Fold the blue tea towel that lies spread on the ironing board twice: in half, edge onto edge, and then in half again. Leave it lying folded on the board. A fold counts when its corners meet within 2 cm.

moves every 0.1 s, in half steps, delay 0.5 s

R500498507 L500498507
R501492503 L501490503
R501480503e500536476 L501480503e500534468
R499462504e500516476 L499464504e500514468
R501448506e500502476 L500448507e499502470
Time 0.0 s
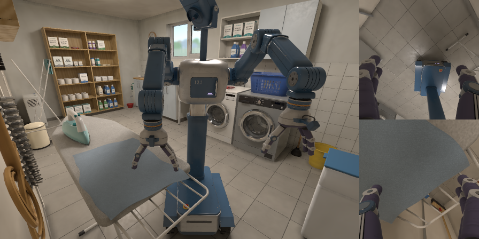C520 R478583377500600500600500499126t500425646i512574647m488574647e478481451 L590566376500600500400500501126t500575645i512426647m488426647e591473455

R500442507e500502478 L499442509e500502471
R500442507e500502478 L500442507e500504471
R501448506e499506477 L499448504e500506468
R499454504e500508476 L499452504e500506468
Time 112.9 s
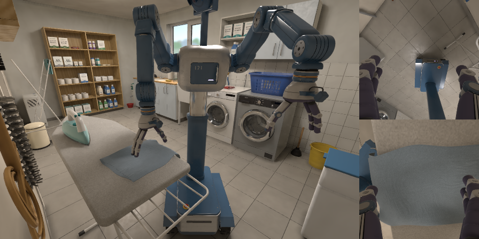C520 R469582409503600495433499426126t500418643i512581644m488581644e465452458 L590545375500600500400500501126t500575645i512426647m488426647e591453455

R444522544504498505500
R453526541505498506500
R467528534
R478528526501500506500
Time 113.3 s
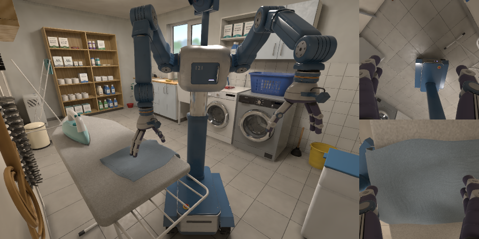C520 R463584413503600497434499425126t500418643i512581644m488581644e455454460 L590545375500600500400500501126t500575645i512426647m488426647e591453455

R488526518
R493522514501500503500
R495510511
hold
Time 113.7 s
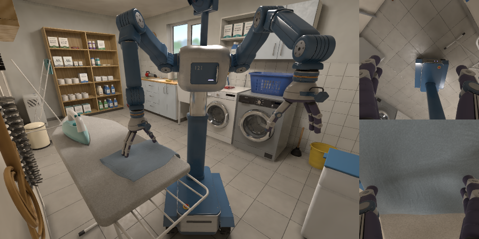C520 R453589420501600499435500424126t500418643i512581644m488581644e445458462 L590545375500600500400500501126t500575645i512426647m488426647e591453455

hold
hold
hold
R491500506
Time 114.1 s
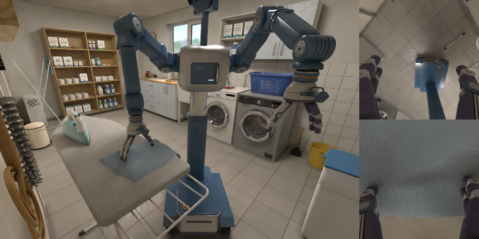C520 R451595421500600500435500424126t500418642i512581644m488581644e445461460 L590545375500600500400500501126t500575645i512426647m488426647e591453455

R487500501
R485500497
R483500496
hold
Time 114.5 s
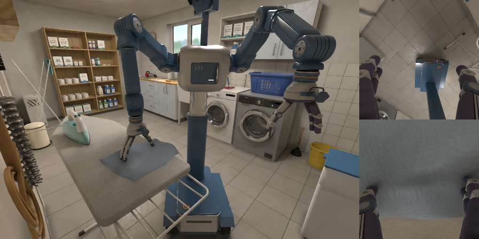C520 R451594421500600500435500424126t500418642i512581644m488581644e445461460 L590545375500600500400500501126t500575645i512426647m488426647e591453455

hold
hold
hold
R500474514
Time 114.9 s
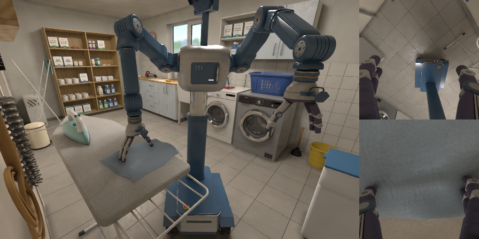C520 R450594419500600500435499424126t500417642i512580644m488580644e444462459 L590545375500600500400500501126t500575645i512426647m488426647e591453455

R507448522500500500500
R523442537497500498500
R536456551496500495500
R527476542
hold
